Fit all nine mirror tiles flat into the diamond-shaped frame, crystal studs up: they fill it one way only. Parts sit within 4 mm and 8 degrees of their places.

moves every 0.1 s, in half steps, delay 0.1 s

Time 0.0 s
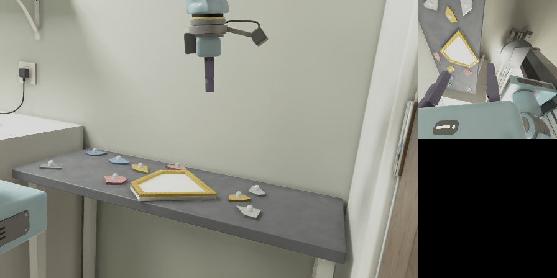C512 R503507409513598512503512401072e454438336

hold
R500504500
R500516500e500516500
R500532500e500534500
R500544500e500544500
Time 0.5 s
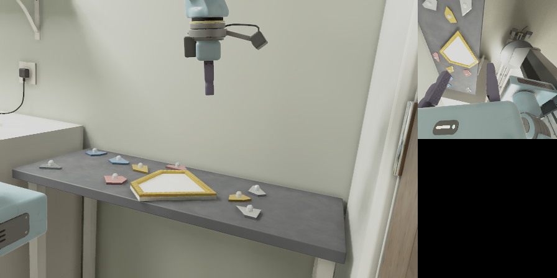C512 R503510409513598512503512401072e454439336

R500552500e503546500
R500552500e503546500
R500546500e500542500
R500542500e500542500
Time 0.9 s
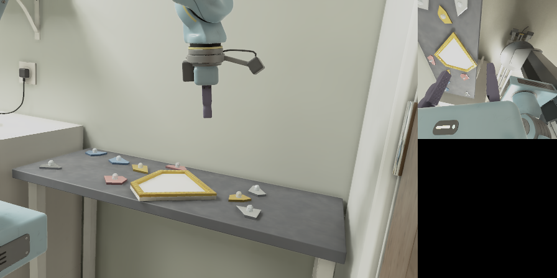C512 R504521409513598512503512401072e455449336

R500542500e500542500
R500540500e500540500
R500538500e500540500
R500532500e497538500
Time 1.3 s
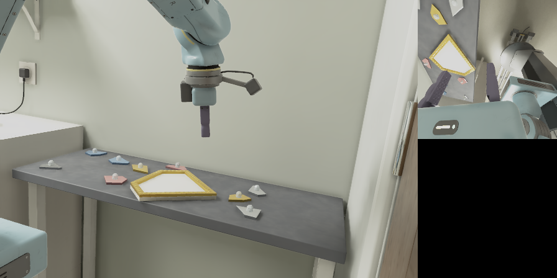C512 R503530409513598512503512401072e455458336

R500522500e494532500
hold
hold
R500500500
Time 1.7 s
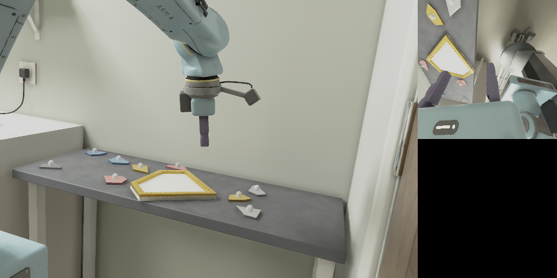C512 R503533409513598513503512401072e454464336

hold
hold
R509508506500496497460
R516518513500490492460
R524528521498484487460
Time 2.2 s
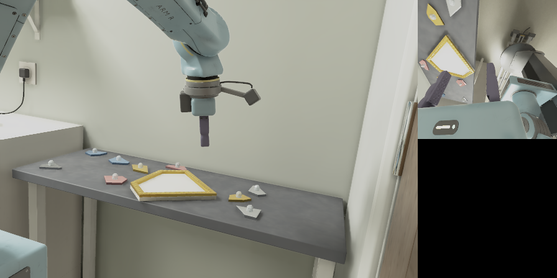C512 R504534409514598513504512401070e455464336

R531534525498478484468
R539540529500474480500
R541542532501474479500
R543544533503472477500
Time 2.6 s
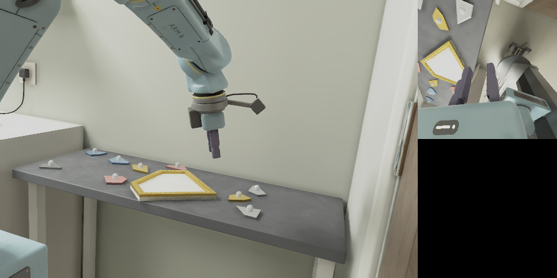C512 R511541414523596515521510403028e461468339

R544544535503472477500e541534509
R541544532504474479500
R543544533507472479500
R541544535507472479500
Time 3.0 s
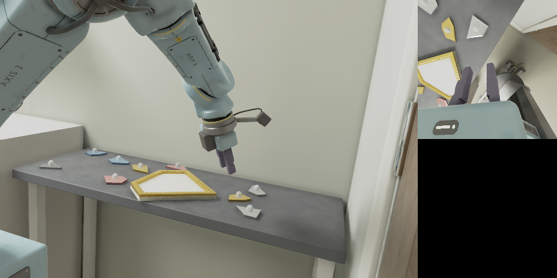C512 R520551422534591522541506409028e470474342

R543544533507474479500
R541544535510472479500
R540542533511472480500e540558494
R537534528511476483500
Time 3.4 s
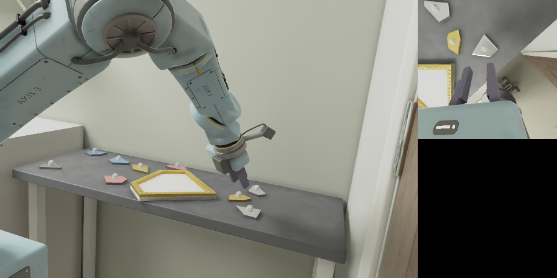C512 R529560430542584535560503420028e478483344

R533526524508482486500
R521524518506488489500
R514522514504492493500
R507514504501496496500
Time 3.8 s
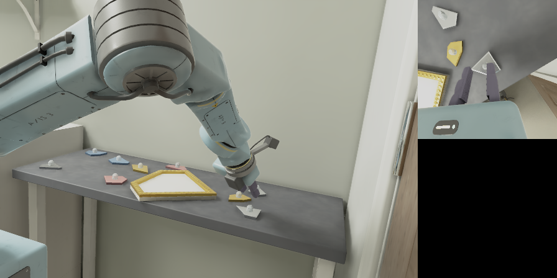C512 R536567435545577546571501430028e484493343

hold
hold
R500498500
R500502500
R501512499
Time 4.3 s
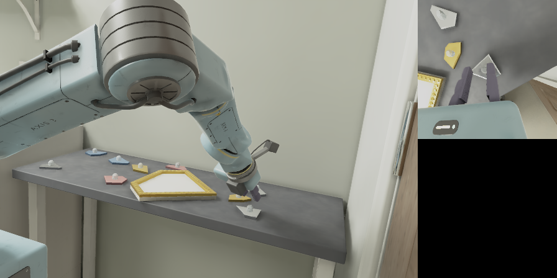C512 R537569436545575547572500431028e485495344

R501524499501500499500
R500526500e511528494
R499524501e510526496
R499516501
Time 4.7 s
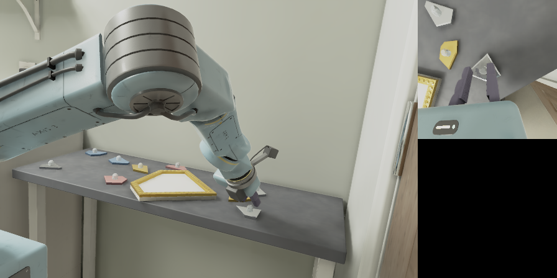C512 R537573436546575548572500431028e487499343

R497510503
hold
hold
hold
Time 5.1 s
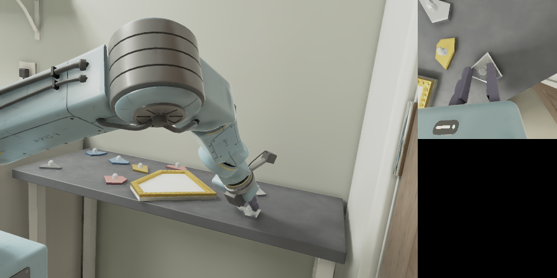C512 R537575436546575548572500431028e488501343

R500500500500500500472
hold
hold
hold
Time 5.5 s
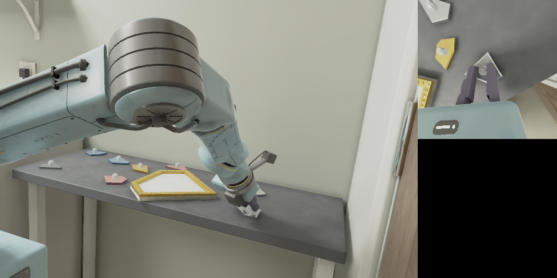C512 R537575436546575548572500431015e488501343

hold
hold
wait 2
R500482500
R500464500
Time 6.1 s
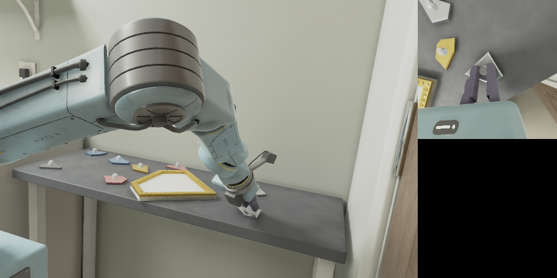C512 R537575436546575548572500431014e488501343

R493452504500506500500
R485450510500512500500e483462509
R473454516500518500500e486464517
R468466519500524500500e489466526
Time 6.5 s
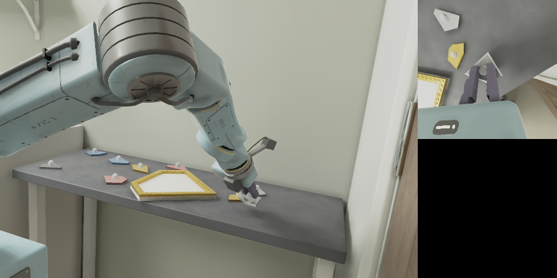C512 R535566437548575546569500428016e484493344

R462482524500530500500e495472540
R459494527500534500500e501478551
R458498529500534500500e501480559
R456500527500534500500e499482564
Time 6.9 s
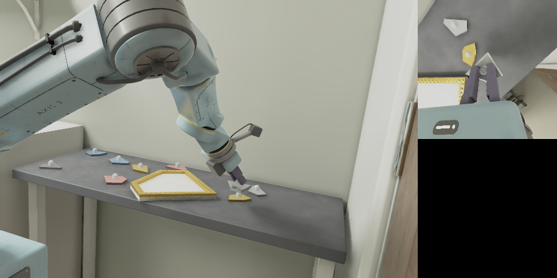C512 R527561442556575535552500415014e483487352

R456500527499532499500e498482565
R456500527499532499500e497484569
R455500526500534500500
R455500526499534501500
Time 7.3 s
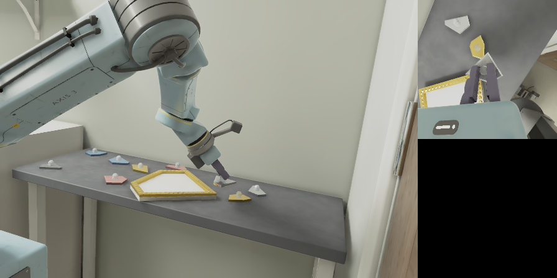C512 R518561448564575520530500405014e483484366

R455500529499534501500
R458500529500532500500e492496574
R462504524500528500500e495504562
R466512520500524500500e496508555
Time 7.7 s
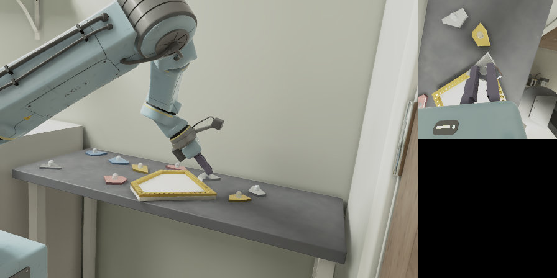C512 R508561454566575503505500400014e481481383

R476520516500518500500
R485522510500512500500
R493514504500506500500
R496504501
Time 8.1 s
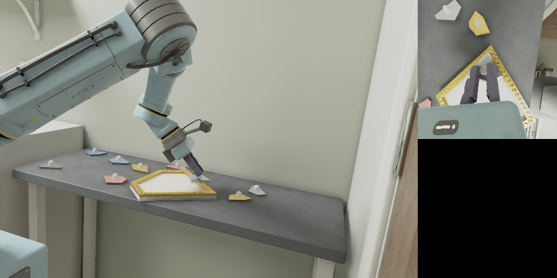C512 R502565457566575494491501400014e480483392

hold
hold
R499510501500502500500
R497520503
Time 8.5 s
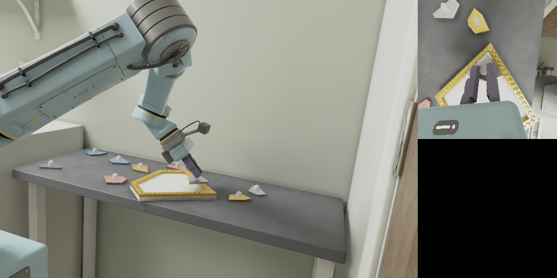C512 R502565458566575494490501401014e480484393

R497522503501502501500
R499518501
R500516500
R501512499
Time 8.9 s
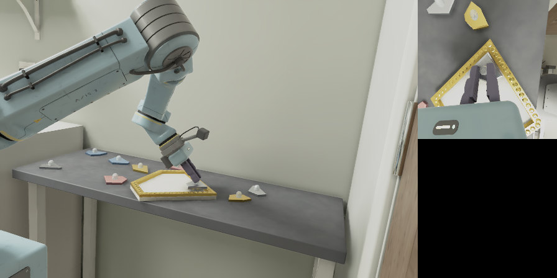C512 R501570458565575493488501401014e482486395

R501508499e507510499
R501508499
hold
hold
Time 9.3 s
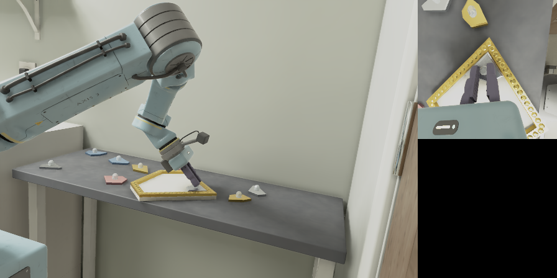C512 R502572458565576493488501401014e483488395

R500500500500500500510
hold
hold
hold
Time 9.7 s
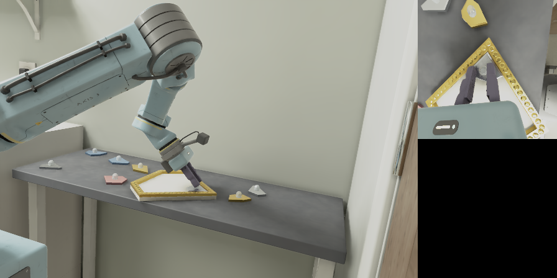C512 R502572458565576493488501401024e483488395

R500498500
R500486497
R500472497500498500504
R492460509500494500500
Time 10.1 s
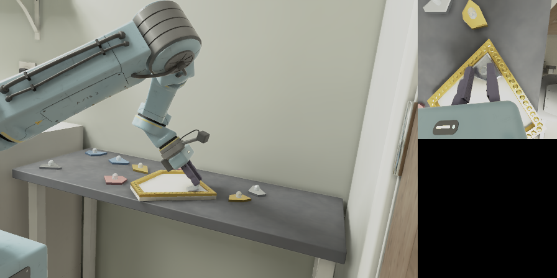C512 R502570458565575493488501401025e483487395

R480460523500490500500e483476500
R468466536500482500500e486484509
R459478541500476500500e487488513
R452488549500470500500e489494520
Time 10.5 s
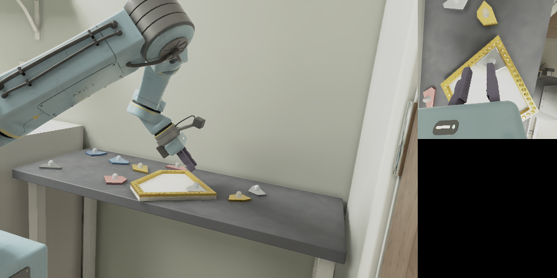C512 R497562463566575500499501400029e479482394

R447496552499468499500e492500526
R444500554500466500500e493502527
R444500554500466500500e493504527
R447500554500468500500e495506528
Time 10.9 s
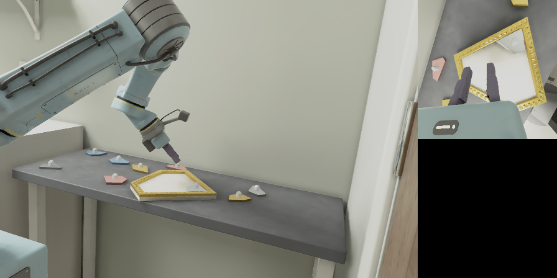C512 R485561474564575516523501403029e477482400

R445500556500466500500e493506530
R444502554500466500500e495508531
R444506554500466500500e496514533
R445512556500466500500e498518534
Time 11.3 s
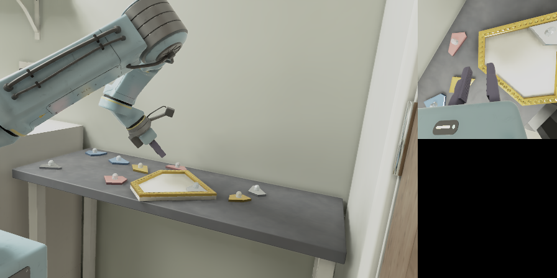C512 R473561486558575531547500412029e476483406

R444516554500468500500e498522537
R451520547500472500500
R458524540501476501500
R471524530501482501500
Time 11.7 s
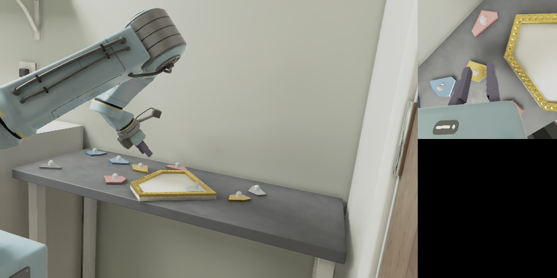C512 R462565497550575543566500424029e475487414

R480522520500488500500
R490514510500494500500
hold
hold
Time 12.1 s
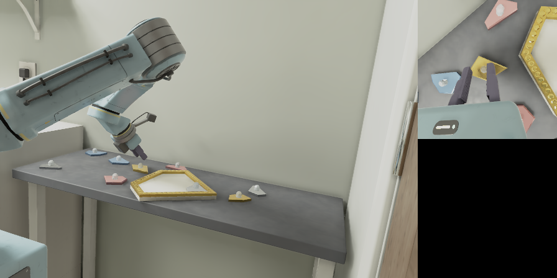C512 R458569501546575547571500430029e475491419

hold
R501510501
R501522501
R501526501e509522508
R500522500
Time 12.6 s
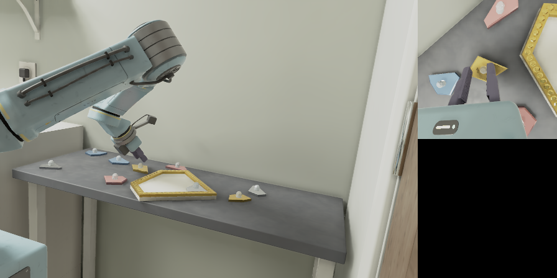C512 R458571501546575547571500430029e475492419

R499516501
R497510503
hold
hold
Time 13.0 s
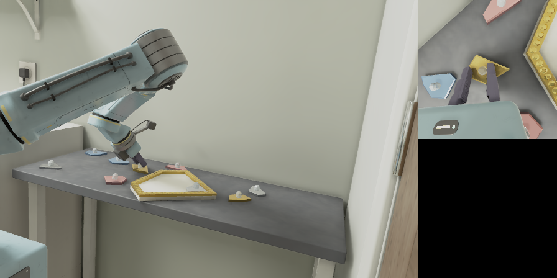C512 R458575502546575547571500430029e476495421

R499500501500500500472
hold
R500500500
hold
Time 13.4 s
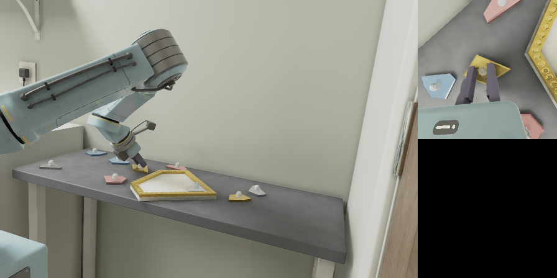C512 R458575502546575547571500430015e476496421

hold
hold
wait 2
R500482500
R501464499500498500500
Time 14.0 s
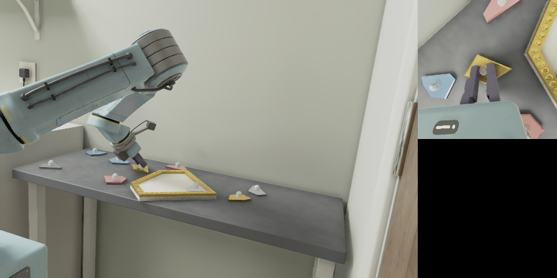C512 R458575502546575547571500430014e476495421

R515450493500496500500e504472465
R534448483500494500500e514474446
R556454471500490500500e522476426
R570466465500486500500e529484413
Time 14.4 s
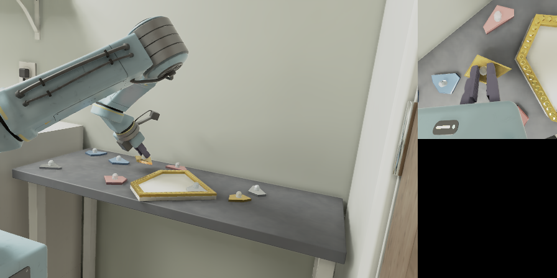C512 R461566500545575548573500432014e477490414

R584480459500482500500e534498405
R590494454500482500500e536508403
R583506458500484500500e532516419
R570514465500486500500e526520433
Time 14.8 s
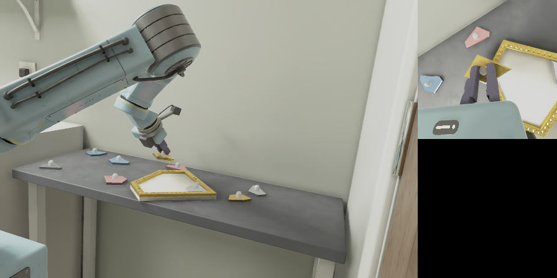C512 R478561491539575553581500441014e483488394

R551520474500490500500
R534522483500494500500
R517514491500496500500
R504504499
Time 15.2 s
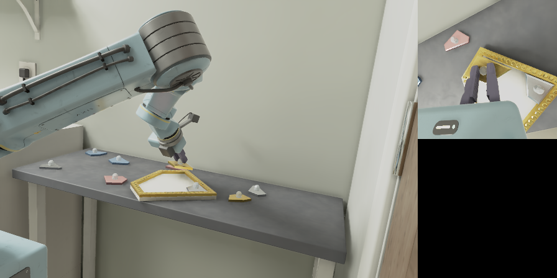C512 R490565485535575556585500448014e488493384

hold
hold
R497512500
R497522500
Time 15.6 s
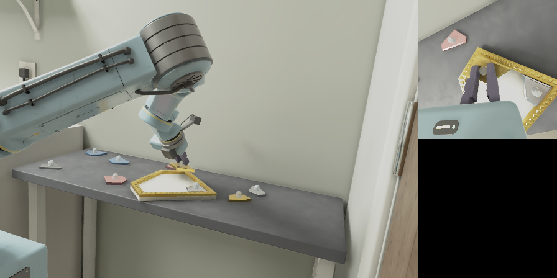C512 R491565485534575557586500448014e488493383

R497524500
R499520499
R500516500
R501512501
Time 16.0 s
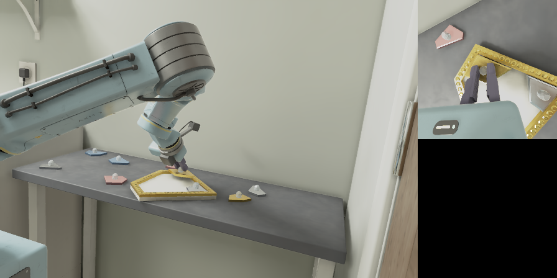C512 R490570485534575556586500448014e489496385

R501510501e507514501
R501508501
hold
hold
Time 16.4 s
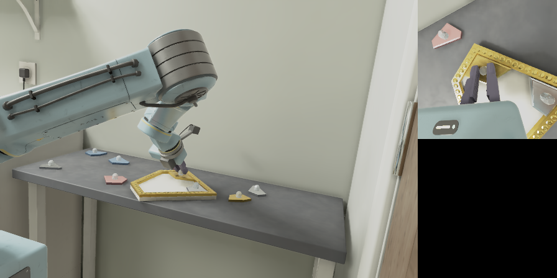C512 R491572485534575557586500448014e491498385

R500502500500502500510
hold
hold
hold
R501496501
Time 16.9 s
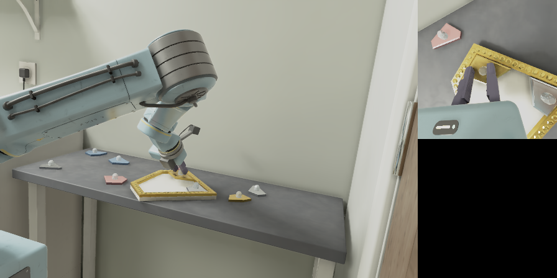C512 R491573485535575556585500448024e491499385

R504484499
R504472501500498500504
R499462518501492499500
R491460544504484499500e492488517
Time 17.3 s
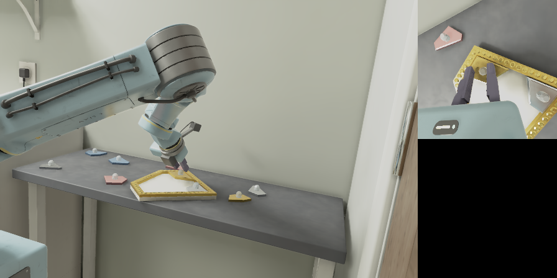C512 R491569485534575556585500448026e489496384

R485474569504476499500e499508535
R487494585504468499500e503526551
R487510591506466497500e506538557
R487518582506468497500e506544554
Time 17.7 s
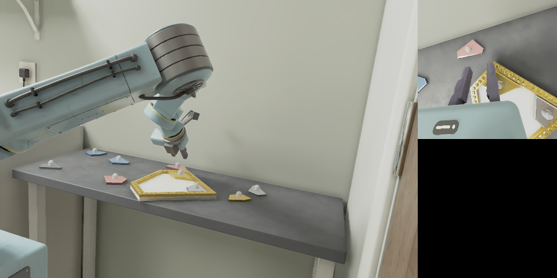C512 R489564499525573563593500463028e489497391

R489524562504476499500
R492524543504484499500
R497514520503492500500
hold
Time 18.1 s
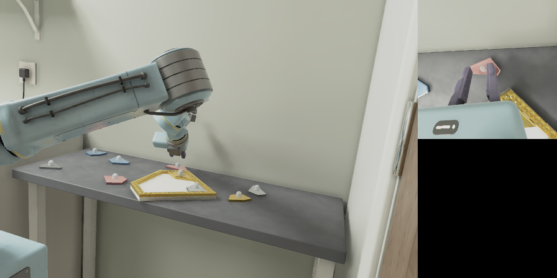C512 R487568513514571570598499481028e490505401

hold
hold
R500510500
R500520500
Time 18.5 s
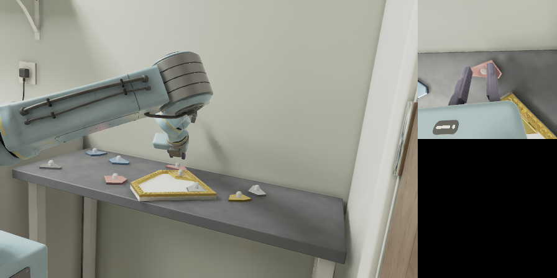C512 R487569514513570570598500482028e490506402

R500524500
R497522500
R497516500
R497510500
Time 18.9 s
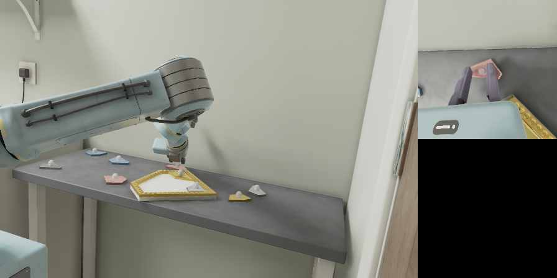C512 R486573514513570570598500482028e491508402

R499506499
hold
R500500500
R500498500500500500472
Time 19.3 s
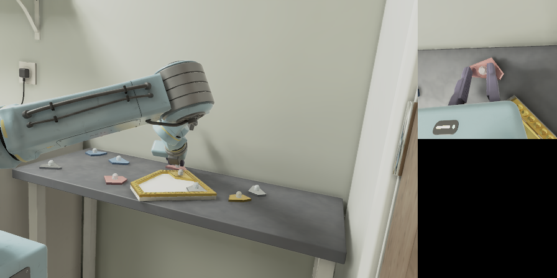C512 R486575514513570570598500482028e491509403

hold
R500500500
hold
hold
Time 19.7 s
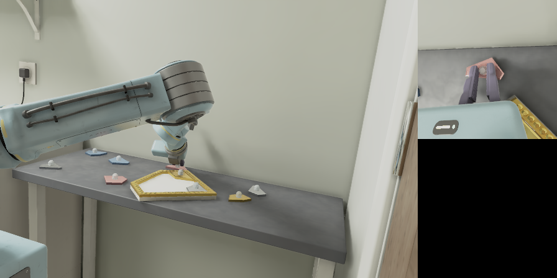C512 R486575514513570570598500482015e491509403

hold
hold
hold
R500484500e499492496
R500464500e494478494
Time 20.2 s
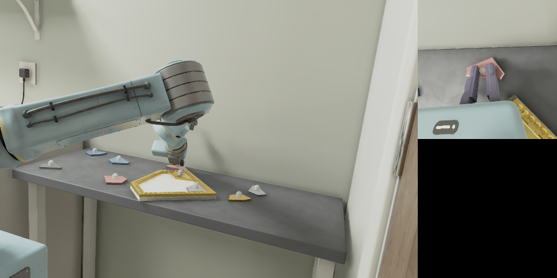C512 R486575514513570570598500482015e491509403

R501450496500506500500e490466490
R503448489500514500500
R504456482500522500500
R504466479500528500500
